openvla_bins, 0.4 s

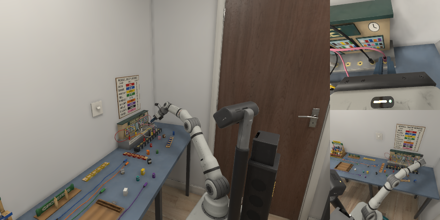R -121 103 1553, -67 59 45, 39 -24 89, 11. Base. Camera 622, -1 -96 -27

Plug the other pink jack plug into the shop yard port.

128 130 128 128 127 127 1 128 128 128
